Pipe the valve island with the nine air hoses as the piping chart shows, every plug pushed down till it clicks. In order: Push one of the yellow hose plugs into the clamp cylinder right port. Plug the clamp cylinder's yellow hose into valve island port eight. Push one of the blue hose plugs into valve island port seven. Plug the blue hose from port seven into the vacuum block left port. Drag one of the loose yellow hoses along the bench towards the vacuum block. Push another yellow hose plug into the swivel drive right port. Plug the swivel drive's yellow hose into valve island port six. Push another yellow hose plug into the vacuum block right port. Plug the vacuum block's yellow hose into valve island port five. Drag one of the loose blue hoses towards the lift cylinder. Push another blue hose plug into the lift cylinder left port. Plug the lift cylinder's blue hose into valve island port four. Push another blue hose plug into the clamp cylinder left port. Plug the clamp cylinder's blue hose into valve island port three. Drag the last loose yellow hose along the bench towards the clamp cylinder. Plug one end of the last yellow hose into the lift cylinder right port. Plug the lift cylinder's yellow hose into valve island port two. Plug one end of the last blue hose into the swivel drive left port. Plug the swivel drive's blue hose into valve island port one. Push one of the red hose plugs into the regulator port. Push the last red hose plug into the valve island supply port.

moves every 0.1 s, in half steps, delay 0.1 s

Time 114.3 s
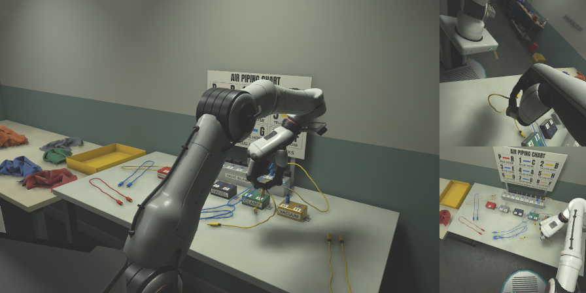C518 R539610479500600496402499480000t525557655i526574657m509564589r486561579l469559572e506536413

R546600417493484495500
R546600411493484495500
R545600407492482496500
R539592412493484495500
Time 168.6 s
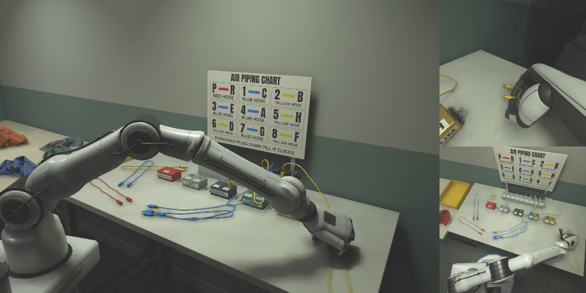C518 R592653479516586548595500469000t525552654i526579656m509561601r486557590l470556581e454558450

Rr500500496
Rm500500496r500501496l500501497
Rm500500496r500501496l500501497
hold
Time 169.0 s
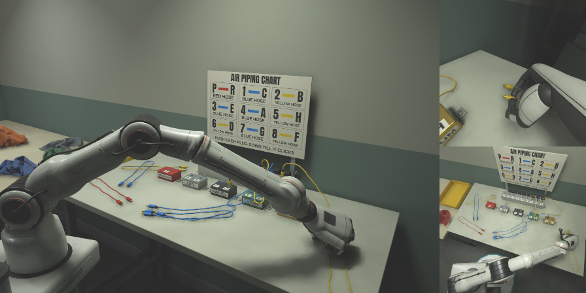C518 R592653479516586548595500469000t525552654i526579656m509562594r486558584l470558576e454558450

R497500503m500501496r499501496l500501497
R497490503
R496476501
R497458503497498497500t502514493i503487493m500502498r500502498l500501499
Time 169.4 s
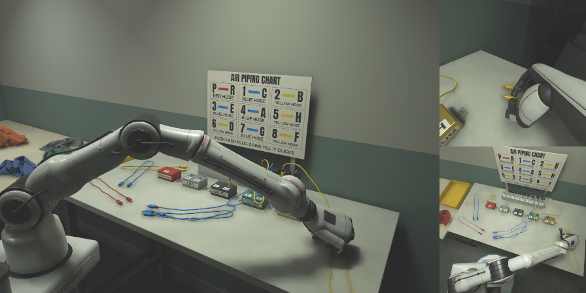C518 R592651479515586548595500470000t525552654i526579656m509562591r486558581l469559573e454557450

R495446504494496492500t501509496i502492496m500502498l500501499
R492450512487490490500t501506497i501495497
R492460519477484488500r499502499
R490468529470478486500
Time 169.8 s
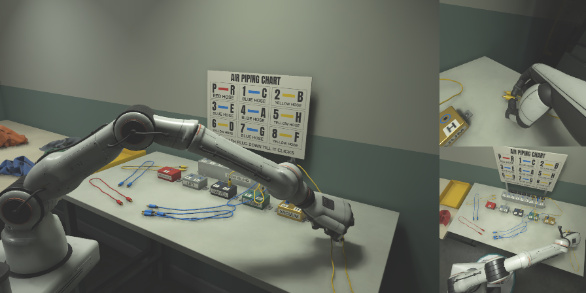C518 R591642481518589542596492475000t525552654i526580656m509564589r486560579l469560572e451552451

R488468536466474484500
R485466538463472484500t501508497i501492497
R484470537460472483500t501510496i502491496
R484470537462472482500
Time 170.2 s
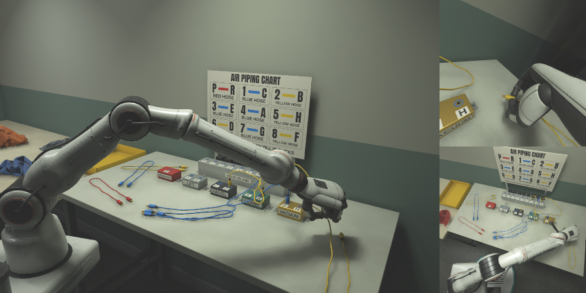C518 R589636487523595522597476498000t525552654i526580656m509564589r485561579l469560572e447547455

R485472538463472484500t502511495i502489495
R484476537463472484500t502512494i502488494
R483476540464470481500t502513494
R481480536460466473500t502514493i503487493
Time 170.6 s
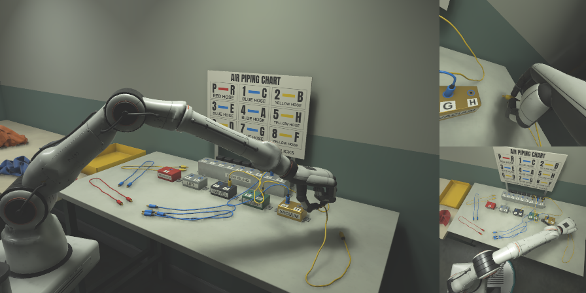C518 R587630494534594501591467527000t525552654i526579656m509564589r485561579l469560572e442543460

R481482536458462467500t502515492i502486492
R478486536460462470500t502516492i502485492
R479486538464466478500
R481490536468468483500
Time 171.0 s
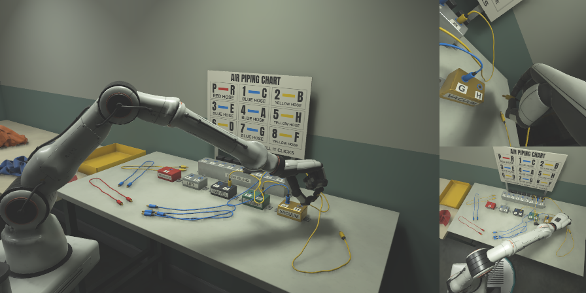C518 R585626500555582485571463561000t525552654i526579656m509564589r485561579l469560572e438539462

R481492536469468484500
R481492534470468483500
R481494531470470483500
R480498529470470483500
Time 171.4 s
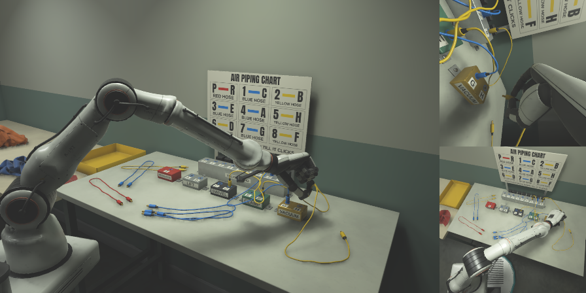C518 R582623509571568481546475585000t525552654i527579656m509564589r485561579l469560572e435536464

R483496530470468483500
R483496527470468483500
R485498525473468483500
R485502523479472487500
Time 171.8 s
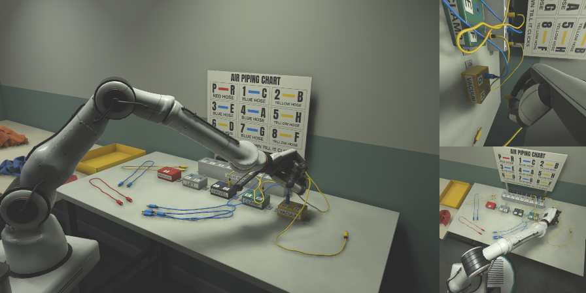C518 R579622514582555485525489596000t525552654i527579656m509564589r485561579l469560572e434536464

R490508516484478490500
R494516508491486495500
R497526503496494501500
R497524500t502515493i502486493
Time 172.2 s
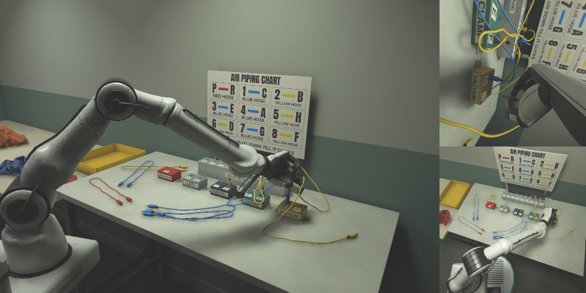C518 R578624518587548492510499599000t525552654i527579656m509564589r485561579l469560572e435537464

R497518500500500503500t501511495i501490495
R497506500t501507497i501493497
hold
hold
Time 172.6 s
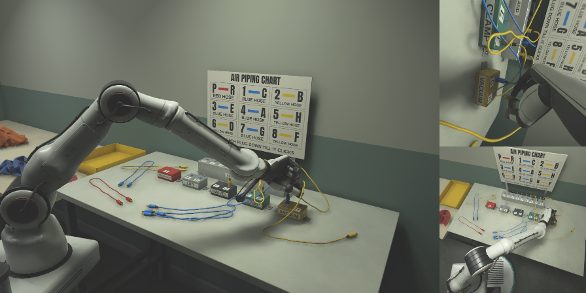C518 R578628518587549492510500600000t524552654i526579657m509564589r485561579l469560572e437538464

hold
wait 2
R497498500499500498500
hold
hold
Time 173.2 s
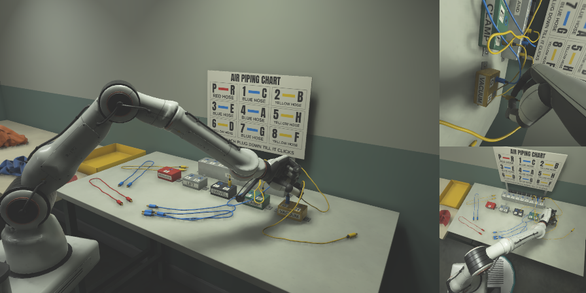C518 R578628518587549491510500600000t525552655i526579657m509564589r485561579l469560572e437538465

hold
R500510497504500499500
R501522494509500498500
R501526494t501509496
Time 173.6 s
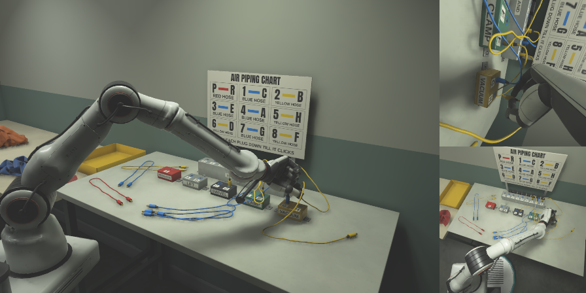C518 R578630518587549492510498599000t525552655i526579657m509564589r485561579l469560572e437539465

R500520497
R499514498502500499500t501510496i502490495
R497514497
R497514497
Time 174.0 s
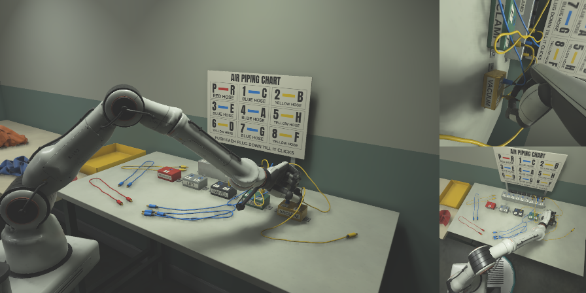C518 R578634518587548493510495599000t524552655i526579657m509564589r485561579l469560572e439541465

R499510498
R497506500t501512495i502488494
Rt502514494i503487493
Rt503515493i503485492
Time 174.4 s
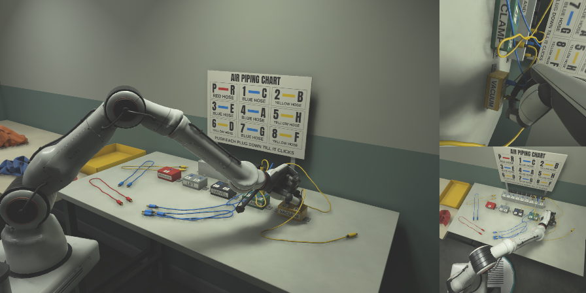C518 R578636518587548494510495599000t524552655i526579657m509564589r485561579l469560572e440542465

R499502498t503517492i503484491
hold
hold
hold
R499506498
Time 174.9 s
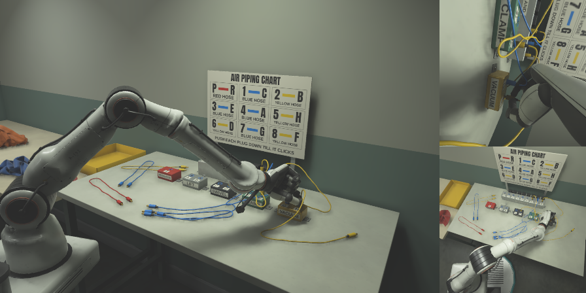C518 R578636518587548493510495599000t524552655i526579657m509564589r485561579l469560572e440542465

R500512500
R499516498
R499518498
R497518497
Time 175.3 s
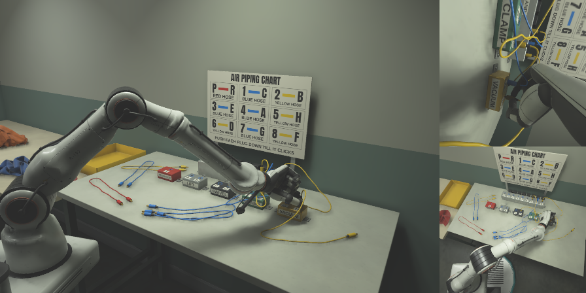C518 R579637518588548494510495599000t523553655i526579657m509564589r485561579l469560572e441542465

R495518497
R495518497
R495514497
R493514498
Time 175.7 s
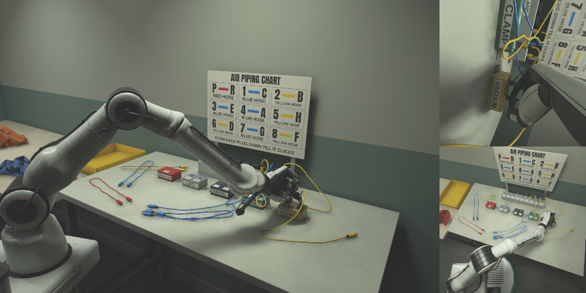C518 R578638518588548494510495599000t523553655i526579657m509564589r485561579l469560572e441543465

R493516498
hold
R495518497
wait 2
R496518498
R499518498
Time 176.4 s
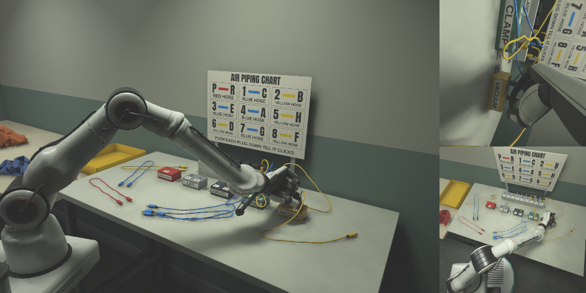C518 R578638518588548494510495599000t523553655i526579657m509564589r485561579l469560572e441543465

R499520498
R497520497
R495522497
R490522498
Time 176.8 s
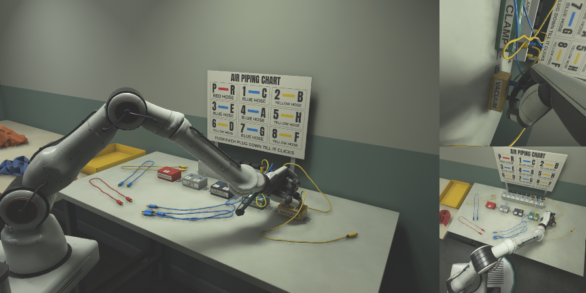C518 R578638518588548494510495599000t522553655i526579657m509564589r485561579l469560572e441543465

R489522499
R490522498
R493522498
R496522498
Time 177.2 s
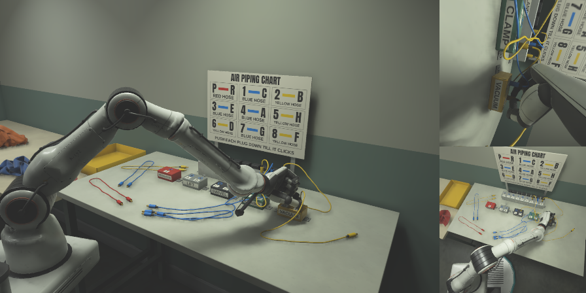C518 R578638518588548494510495599000t521553655i526580657m509564589r485561579l469560572e441543465

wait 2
R496510498t505515493i503485492m500499502r500500501l501499501
R497500500t504506496i501494495m500498507r500500504l501499502
R497498500t503495500i500505498m500498512r500497510l502495507
Rt502492500i499509499m500499513r500497512l501497510
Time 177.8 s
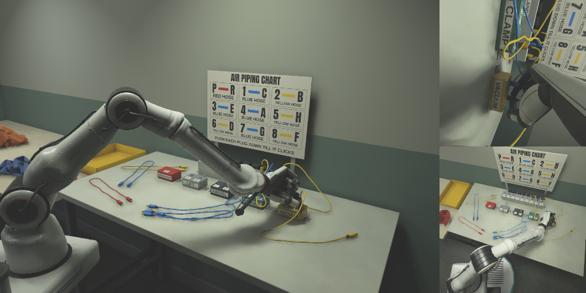C518 R578638518587549494510495599000t522553655i526580657m509563591r485561581l469559573e441543465

Rt502491501i499510500l501498508
R494494499t500495501i499505501r500498504l500500505
R487488500t500499500m500500502r500499502
R477482501
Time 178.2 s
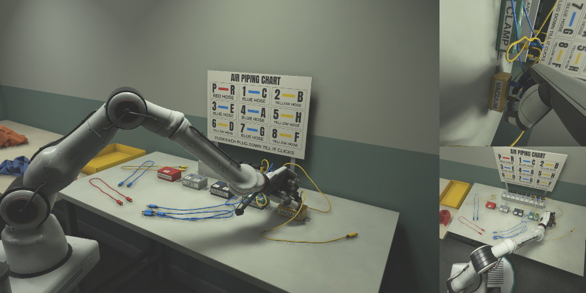C518 R578638518587548493510496599010t525544655i525590656m509562604r486557593l470555583e441542465

R468470503i500499500
R466462502
R470458501m499500500
R477462501
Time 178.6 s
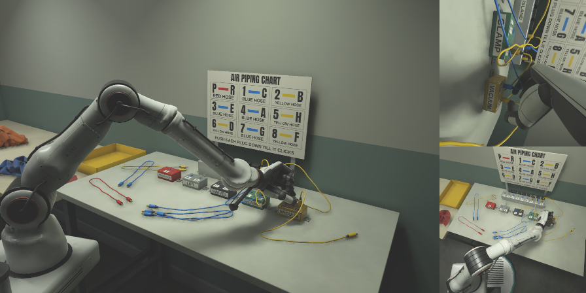C518 R572633518587548494510495599010t524545655i525589657m509562605r486557594l469555584e435537464

R486474501
hold
hold
hold
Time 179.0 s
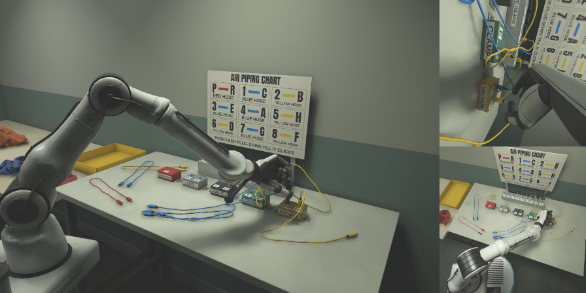C518 R569628518587548493510496599010t524545655i525589657m508562605r486557594l469555584e432533464

R474496500498498501500
R447494502498496504500
R413490504498496507500i500499499
R397486504499496508500i500499500
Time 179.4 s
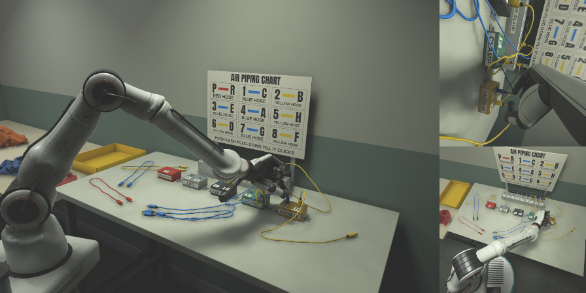C518 R562627519586550495508496600009t524545655i525589657m508562605r486557594l469555584e428531463

R419486499502502509500
R460488492506510511500
R499492483511520514500
R524490475515526516500
